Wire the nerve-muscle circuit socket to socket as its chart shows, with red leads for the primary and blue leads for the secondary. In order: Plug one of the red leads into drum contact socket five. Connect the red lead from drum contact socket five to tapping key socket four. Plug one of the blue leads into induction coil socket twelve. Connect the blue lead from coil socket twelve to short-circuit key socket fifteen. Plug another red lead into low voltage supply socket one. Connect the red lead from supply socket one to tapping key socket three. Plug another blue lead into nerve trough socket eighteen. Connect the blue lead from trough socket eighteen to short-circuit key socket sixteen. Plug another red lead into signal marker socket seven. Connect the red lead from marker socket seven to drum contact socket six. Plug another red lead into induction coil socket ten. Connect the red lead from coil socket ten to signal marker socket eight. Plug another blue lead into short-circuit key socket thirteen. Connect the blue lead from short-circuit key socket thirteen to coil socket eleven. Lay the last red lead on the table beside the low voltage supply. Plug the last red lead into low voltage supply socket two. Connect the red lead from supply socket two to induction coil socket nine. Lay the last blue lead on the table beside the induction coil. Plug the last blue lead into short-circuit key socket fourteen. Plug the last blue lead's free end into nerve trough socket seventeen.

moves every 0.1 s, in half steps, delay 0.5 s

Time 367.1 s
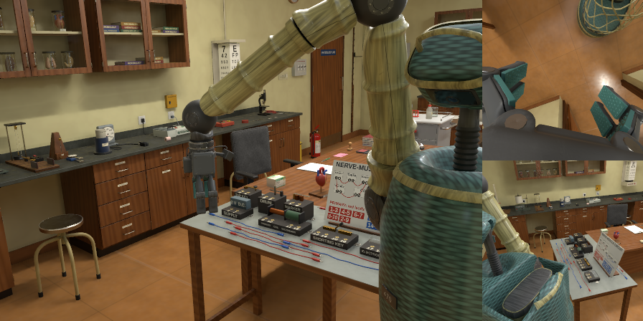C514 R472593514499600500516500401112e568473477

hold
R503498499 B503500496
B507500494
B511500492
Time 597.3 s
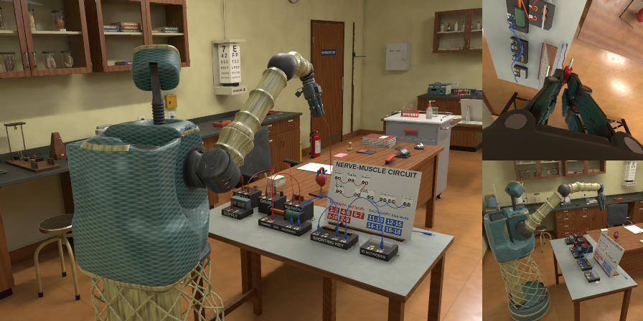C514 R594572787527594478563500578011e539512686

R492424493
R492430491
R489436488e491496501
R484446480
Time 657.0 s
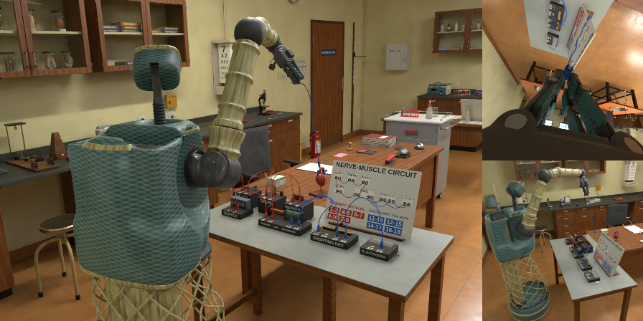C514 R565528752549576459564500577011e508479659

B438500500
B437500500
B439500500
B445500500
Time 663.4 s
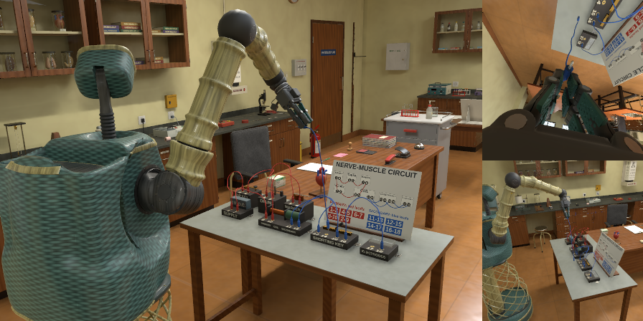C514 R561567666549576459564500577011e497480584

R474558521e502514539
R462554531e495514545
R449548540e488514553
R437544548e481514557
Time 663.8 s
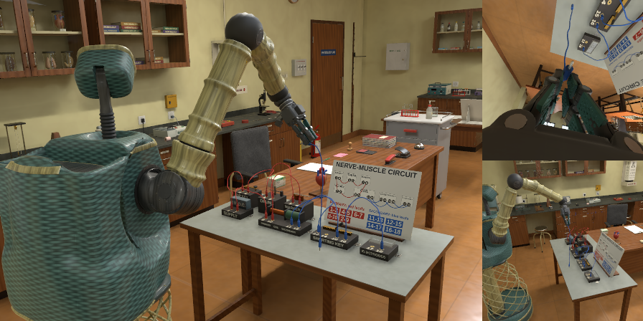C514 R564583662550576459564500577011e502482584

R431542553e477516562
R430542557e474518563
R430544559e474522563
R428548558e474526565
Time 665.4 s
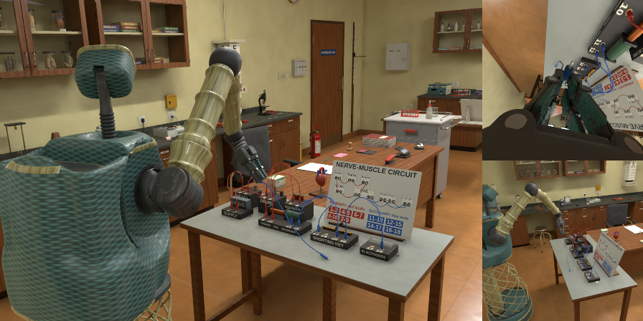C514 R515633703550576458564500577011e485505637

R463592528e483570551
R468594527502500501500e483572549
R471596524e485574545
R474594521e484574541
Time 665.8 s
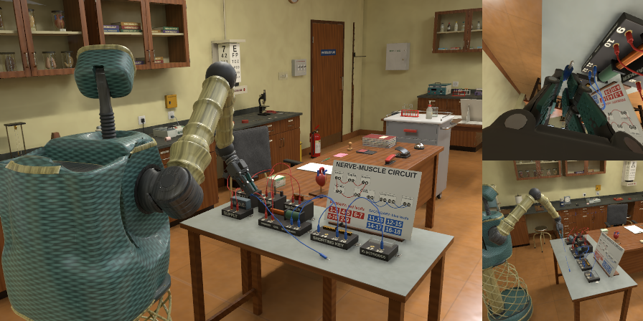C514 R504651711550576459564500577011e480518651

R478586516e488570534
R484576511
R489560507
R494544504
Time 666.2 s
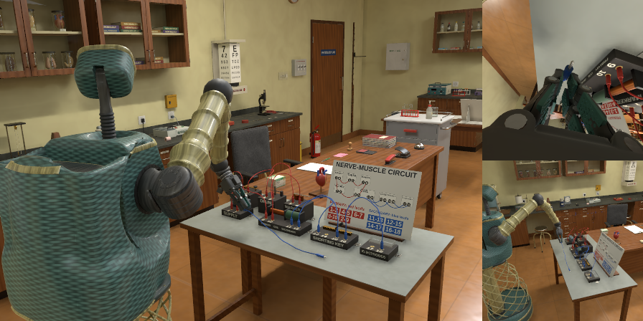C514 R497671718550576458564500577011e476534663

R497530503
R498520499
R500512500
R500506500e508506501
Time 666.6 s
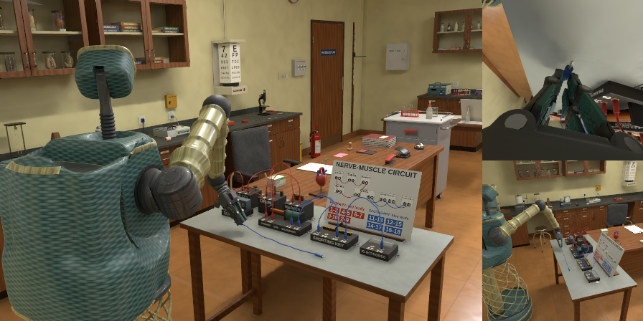C514 R492690721550576459564500577011e473550671

hold
hold
hold
R500506500500500500511
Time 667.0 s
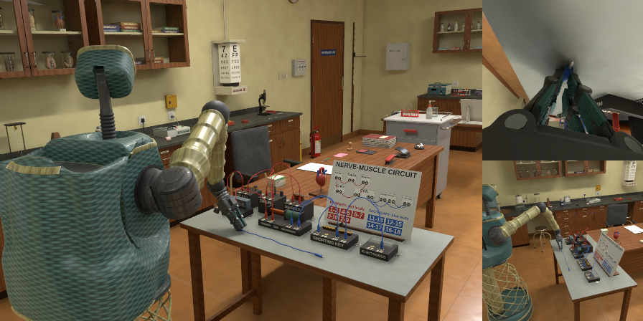C514 R492696722550576459564500577011e471556673

hold
hold
hold
R501504498
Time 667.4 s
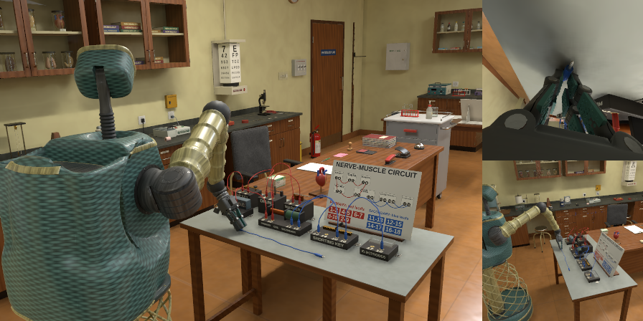C514 R492696722550576459563500577011e472556673

R500498500
R500490500503500505500
R500480500508500509500
R500476500512500515500
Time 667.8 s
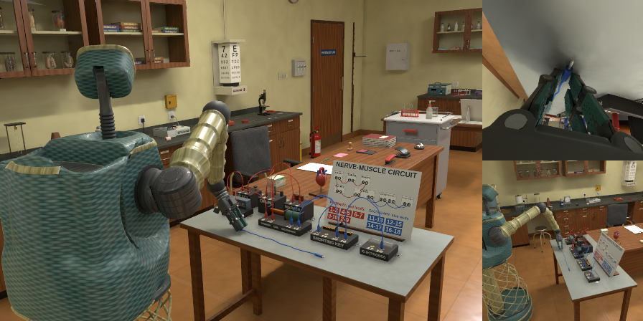C514 R492696722550576459564500577020e472556673

R497482501516500520500
R497488501520500523500e559462469
R499492502521502526500e569466464
R499492502522502529500e575468460
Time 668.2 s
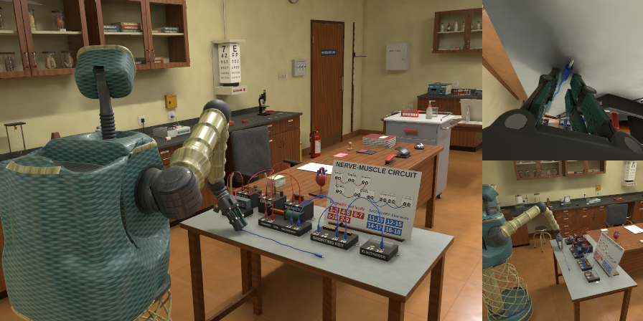C514 R492694722548578460563500577022e473555673

R499492502522500529500e577474459
R499492502522500529500e581478455
R500494500524500529500e586486453
R503494499524500529500
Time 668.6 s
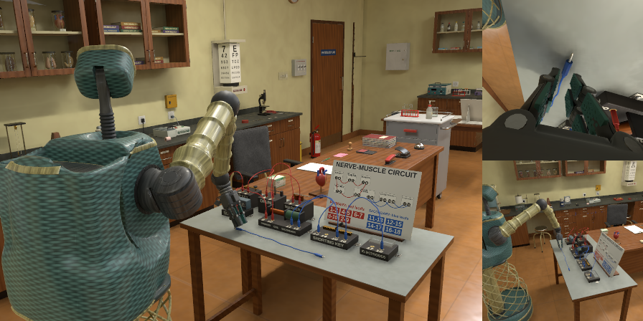C514 R491691722536589471563500577022e482546667

R503494499524500529500
R502494501522500529500e590510446
R501496498523500527500
R503496499523500527500
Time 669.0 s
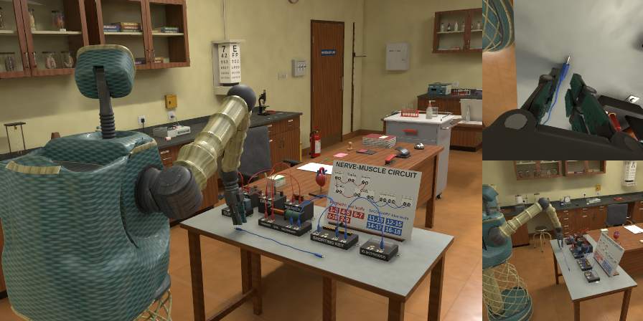C514 R491690723516598487564500577022e498540658

R503496499522500529500e600538437
R505498497522500529500
R508500496524500529500
R505498497524500529500
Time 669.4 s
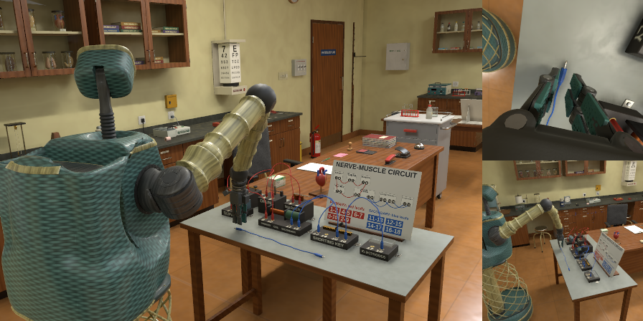C514 R491689723495600504564500577022e516539647

R504498495524500529500e602590416
R506500496524500529500
R508502496524500529500
R508504496524500529507
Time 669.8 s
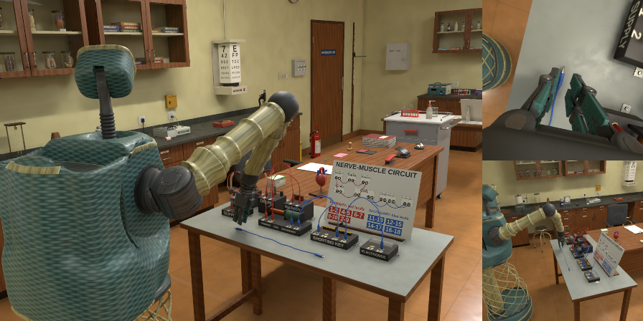C514 R491688722476595521564500577022e535546634

R506504496522500529500
R506504496521500526510
R506506496518500523500
R506508496513500517500
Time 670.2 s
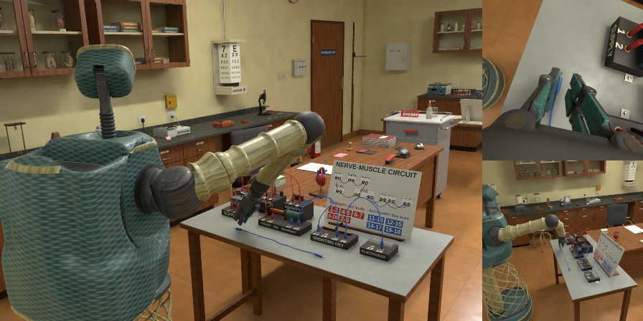C514 R492688721457582536564499577022e555563617

R503508499509500511500
R498506499506500506500
R498504499
hold
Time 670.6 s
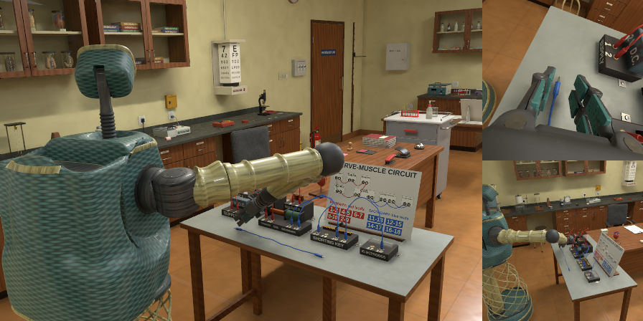C514 R493688721442566548564500577036e569587600

hold
hold
hold
R498500499
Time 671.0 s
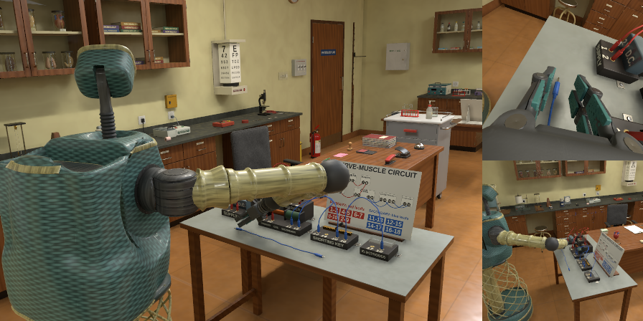C514 R493690721438559552564500577036e572600593

hold
hold
R497500501
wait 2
R493504502500500500493
R488510504500498500482e497510508
R483516507e496514511
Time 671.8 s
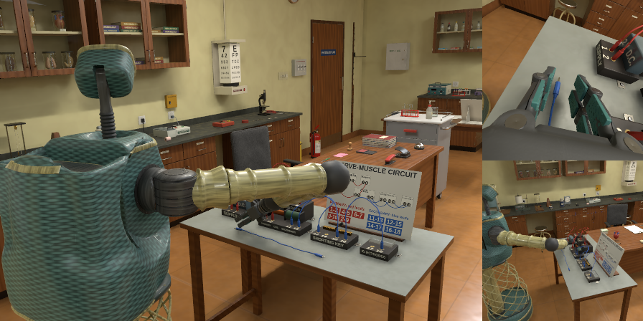C514 R493690721438559552564500577036e572601592

R483522507e492518518
R488520504e494518513
R493520502
R496518499498500499500
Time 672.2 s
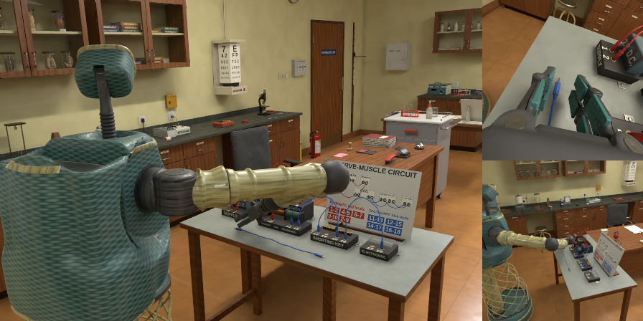C514 R493690721438559552564500577036e572601593

R500508500
hold
R500504500500500500500
hold
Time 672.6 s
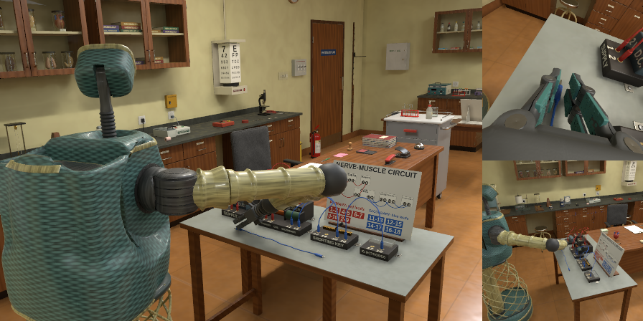C514 R490694722437559551563500578018e570605596

R500504500500500500491
R500504500500500500491
R500506500500500500492
R500504500498500499494
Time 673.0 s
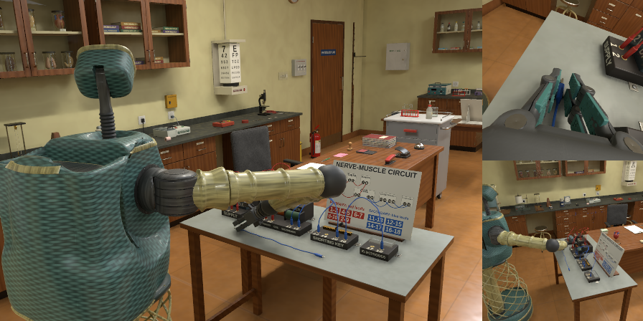C514 R489696722437559551563500578018e570606596

R498504499498500499494
R498504499500500500494
hold
hold
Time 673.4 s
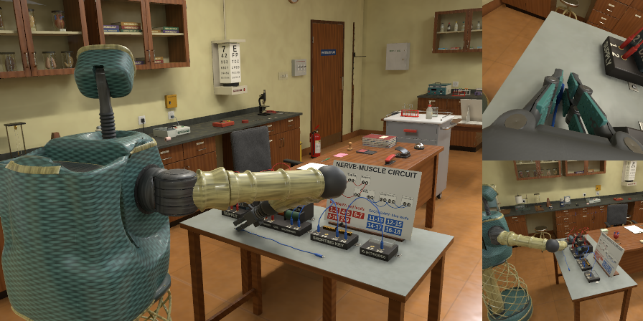C514 R489696722437559551563500578011e570606596

R500500500
R498494499
R501480498499498497500
R506462496497498495500
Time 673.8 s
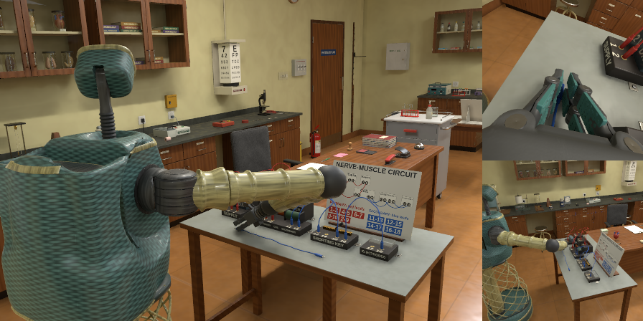C514 R489696722437559551563500578011e570606596

R517454487492498491500
R529452478486494485500e501414498
R539454473482492479500
R545460467481488475500
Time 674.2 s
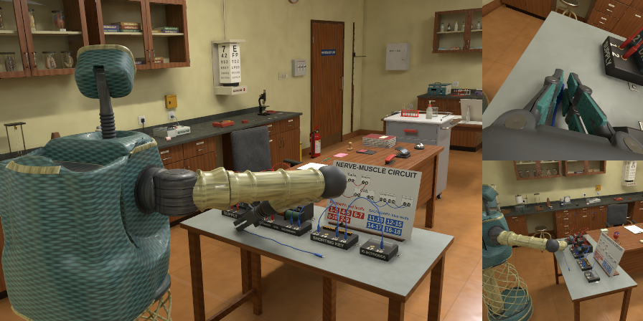C514 R489696722437559551563500578010e570606596

R548464464480486472500
R551468460481484470500e484412503
R551470460481482470500e485426499
R549470462482480471500e485436501
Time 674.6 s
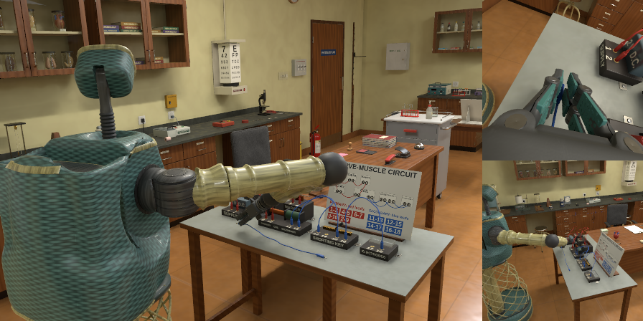C514 R493687719440565547561500579010e571593595

R546472463484478471500e485442499
R544474462486476472500
R545478460487474470500
R546478463489474471500
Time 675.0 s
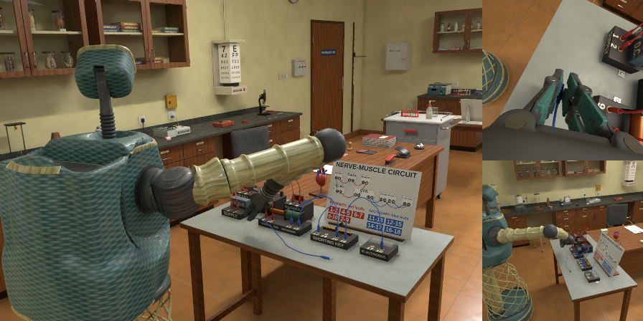C514 R504679711451581532553500585010e569572595

R543478466490474473500e487460496
R543480466492472474500e489466494
R544484469494472473500e489466494
R545484473494472473500e489468494
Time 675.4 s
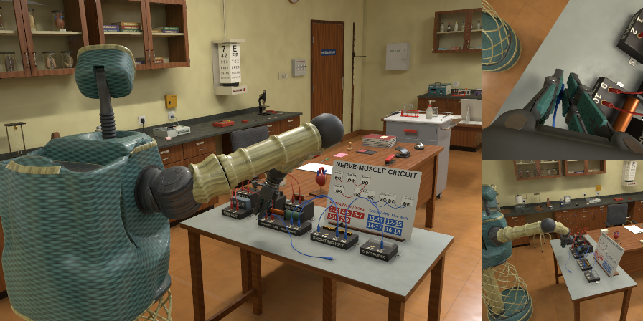C514 R514673703465592516539499592010e566560594

R546486476496472475500
R546490477498470476500
R547492480499470477500
R548494482501470477500e499484483
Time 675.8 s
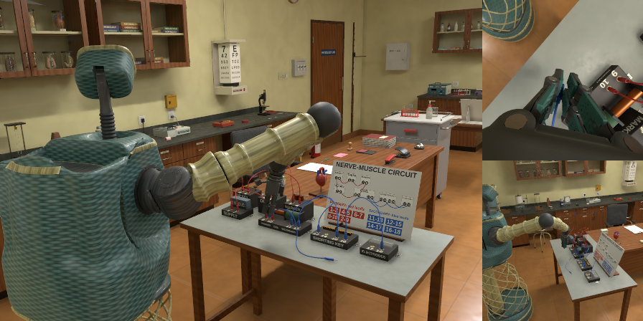C514 R524668695482598504520500598010e563551592

R550498483503470478500e503490480
R549500485503470478500e501488479
R549502485505468479500e505496474
R549502487507468479500
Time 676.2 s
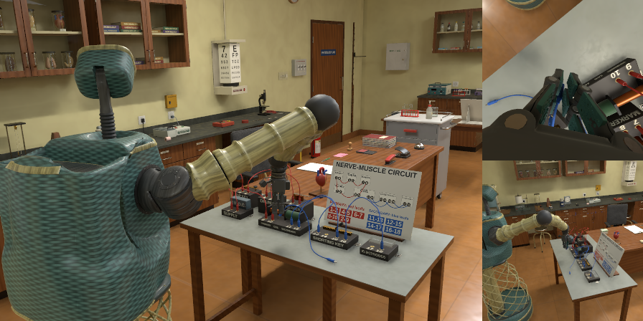C514 R535666689499600500498500600010e562545590

R549506487507468479500
R548506489508468482500
R547508491510468482500e515512456
R548510489510468482500e518518453
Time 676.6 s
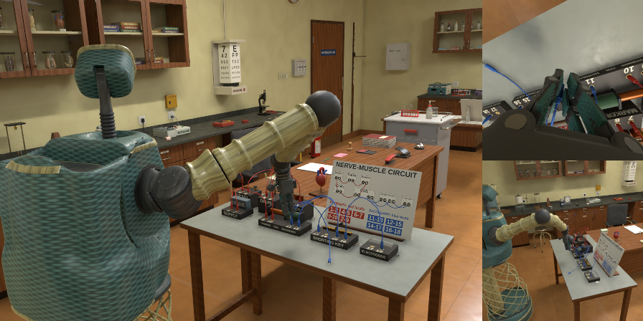C514 R546665685515599504476500597010e562542585

R547510491511468485500e519520451
R547510491511468485500e519522445
R547510493513468487500e519530443
R547512493513468487500
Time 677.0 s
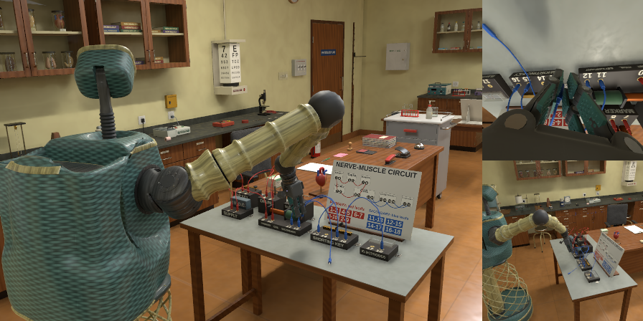C514 R557666683527595515452500588010e564542578

R544512494512468489500
R544516496512470489500
R538516500511474491500
R532518506508480494500
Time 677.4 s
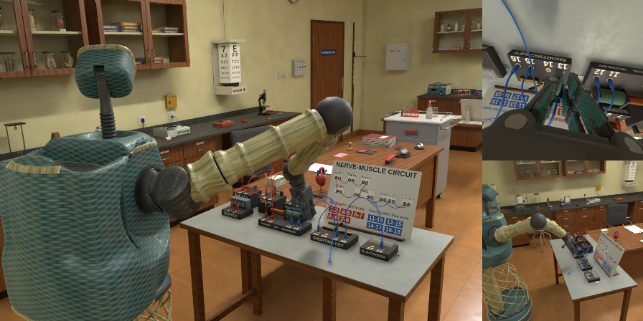C514 R567668680532590529432500574010e567546567

R522516510505488497500
R509514510
R503508505
R499502502
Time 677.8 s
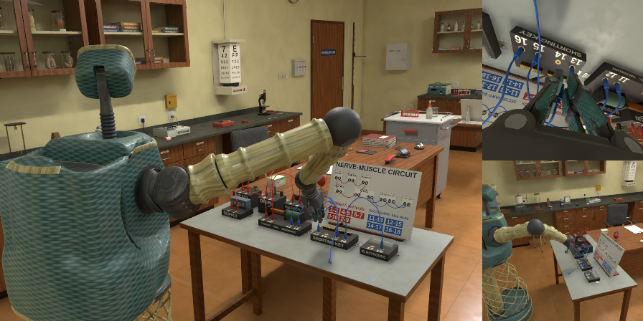C514 R577672679530584545417500555010e571553556

hold
hold
R498508499497500501500
R499518497492500504500
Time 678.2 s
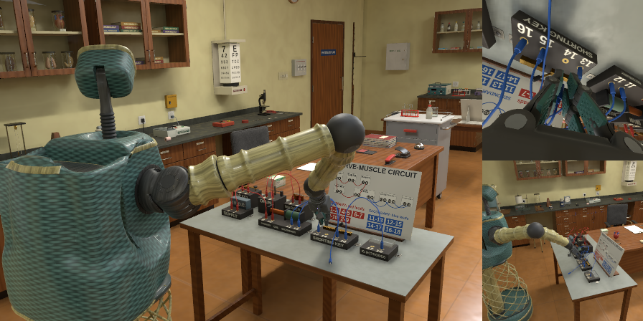C514 R582676681527581551411500546010e572557555

R499528496488500504500
R499534496488500504500
R499532497492500504500
R500524500
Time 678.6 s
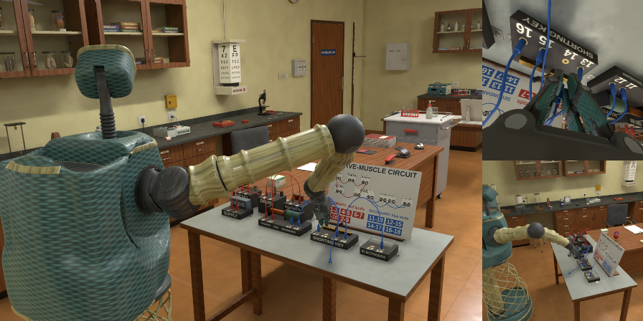C514 R583676681527581551411500546010e572557555

R500518500
R498512499
R498508499
R498506499
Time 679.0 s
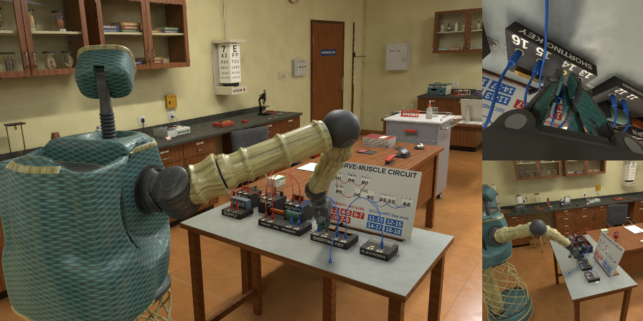C514 R583683680524586545411501546010e571555562

R498504499
hold
hold
R498504499493500502500
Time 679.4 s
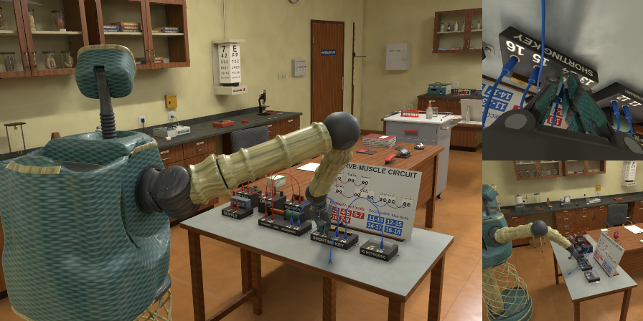C514 R583686680524586545412501547010e571557564

R496504499488500504500
R496504499482500509500
R496504499479500512500
R498502499479500512500
R496502499477500511500
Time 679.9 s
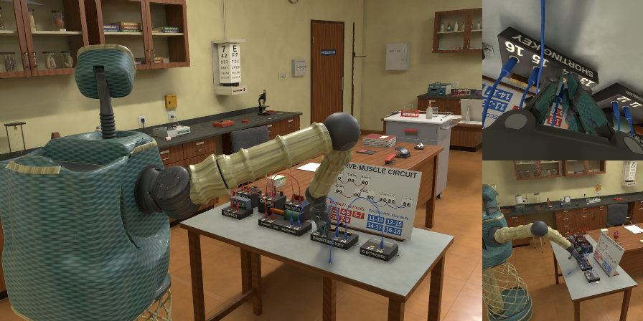C514 R583687680524586545412501547010e572557565

R497504497480500510500
R496508499484500509500
R497516497
R497524497
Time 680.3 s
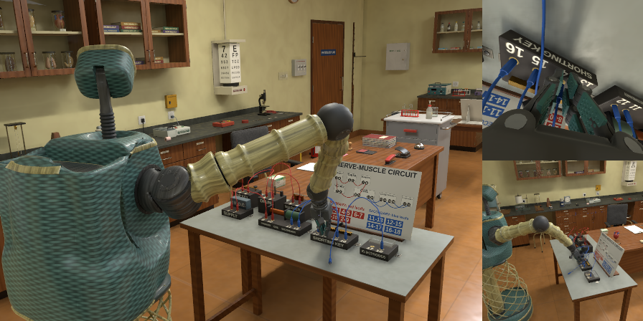C514 R583687680520591536411501546011e568550574

R497528497
R496526499497500501500
R496524499
hold
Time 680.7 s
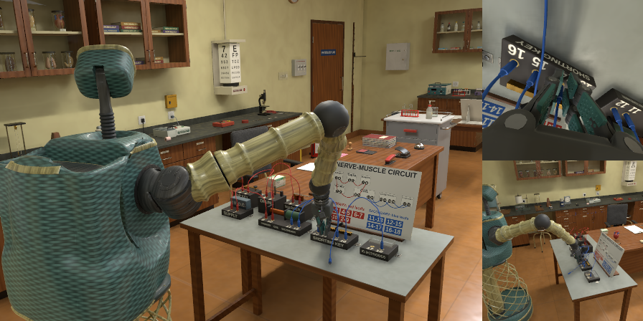C514 R583687681514596524412501547011e567550579

hold
R497508497
R496496499
R496494499
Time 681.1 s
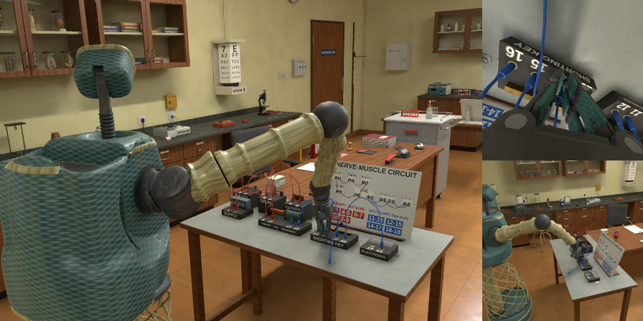C514 R583688680514596524412501547011e567550580

hold
hold
R496494499500500500511
hold
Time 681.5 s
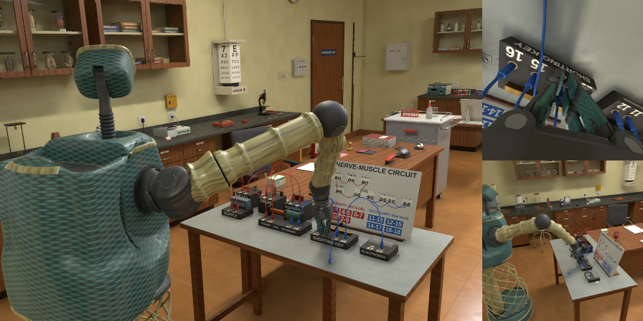C514 R583688680514596523412502547010e566550580

hold
hold
R498496499
R497490497e504500482
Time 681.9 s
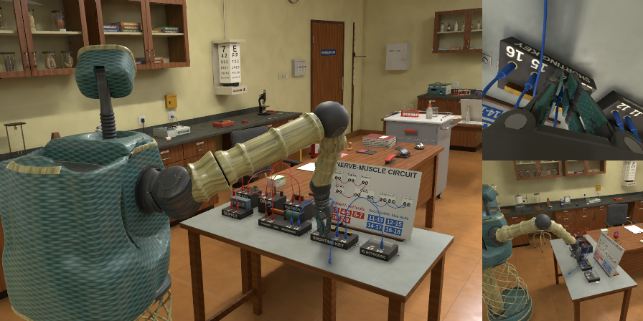C514 R583688680513597522412501547010e566550580

R493476489e503494472
R489458484501500503500e500482462
R487440481e498470451
R487426477e495466446
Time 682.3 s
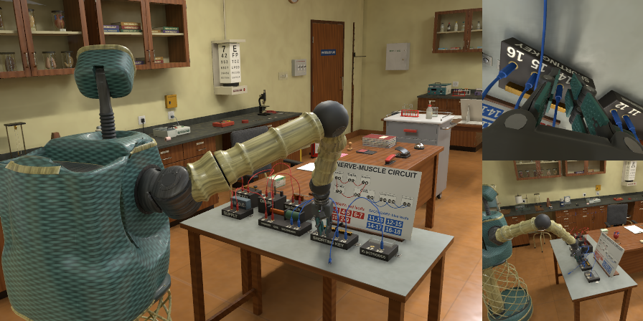C514 R583688680513597522412501547022e567550580

R485418476e492464442
R485418476e492468442
R481428475e491472446
R478444471
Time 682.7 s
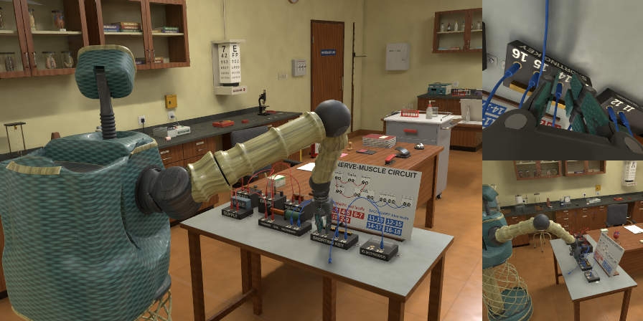C514 R582683678512597523412500547022e567548574

R476464471
R481482475
R488494485
hold
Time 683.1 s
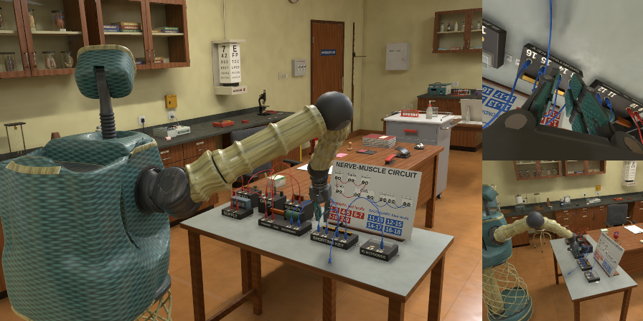C514 R579666673512597523412500547022e565541561

R498500499
hold
hold
hold
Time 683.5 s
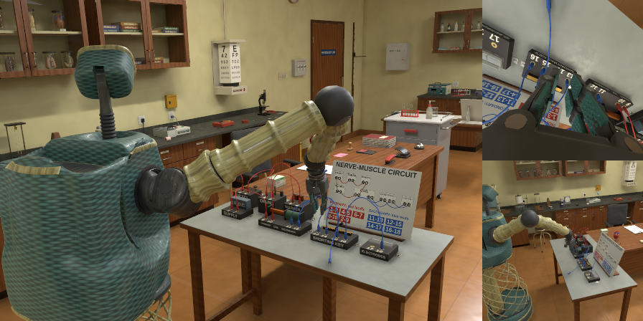C514 R574657667512597523412500547022e563536553

B500500499
B500500490
B500500474
R499498496 B500500457
R500498494 B500500445
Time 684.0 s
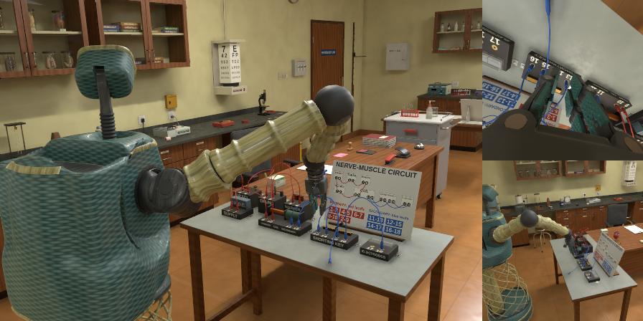C514 R574657666512597523412500547022e563536552

B500500440
R498498499 B500500441
B500500449
B500500463
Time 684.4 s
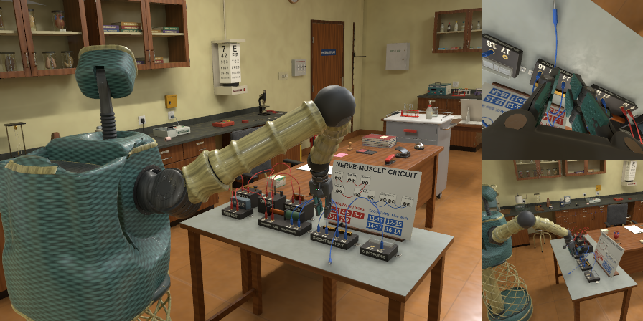C514 R579657656513597522414500551022e563536546

R499500504 B500500480
hold
R497500508
hold
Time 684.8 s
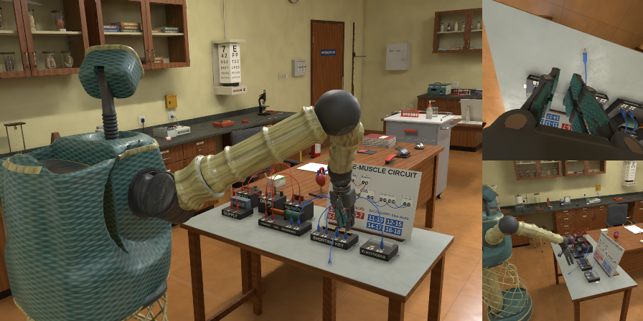C514 R593657621516597519425500566022e558536516

hold
hold
hold
R497502503497498501500
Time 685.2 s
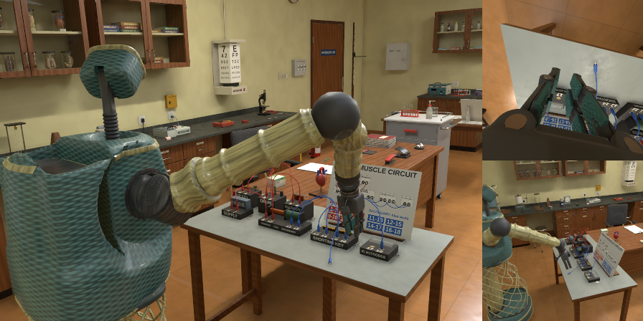C514 R596657611517597519428500569022e554536504

R494504506494496504500
R494508511489494509500
R490512516485492514500
R487518521480488516500
